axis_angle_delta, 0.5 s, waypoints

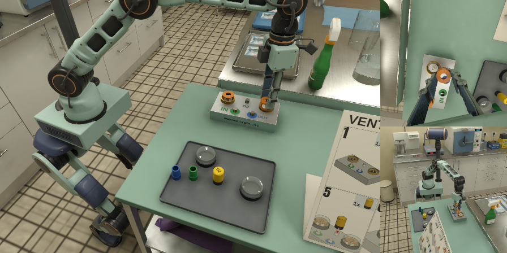R 617 201 970, 0 -1 -100, 53 -85 1, 39. Base. Camera 691 -461 1452, -34 64 -69, 90 44 -3

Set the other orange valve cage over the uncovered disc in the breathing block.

position: -0.2 3.5 -0.4; rotation: 1.00 -0.06 0.06 0.3; gripper: 3.6
base: 0.0 0.0 0.0
